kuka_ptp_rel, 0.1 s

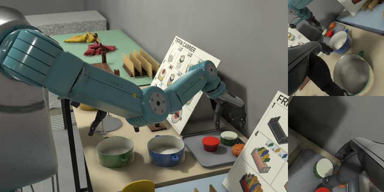R joints 59 11 -27 52 -1 -73 50, 688 -276 71, -1 0 -100, 83 -56 -1, 46, tips 15 5 124, 15 88 125, 6 44 74. L joints 55 9 -83 117 16 -91 62, 355 -78 90, 0 1 -100, -85 53 0, 96, tips 15 26 114, 21 -119 116, 4 -120 116. Torso joints 279. Base. Camera -181 -893 614, 58 72 -38, 77 -64 -4

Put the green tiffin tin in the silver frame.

R: PTP_REL {A1 -0.09, A2 0.07, A3 0.08, A4 0.12, A5 0.06, A6 0.07, A7 0.02}
R: GRIP(45.9)
L: PTP_REL {A1 -0.07, A2 -0.16, A3 -0.13, A4 -0.13, A5 -0.10, A6 0.05, A7 -0.05}
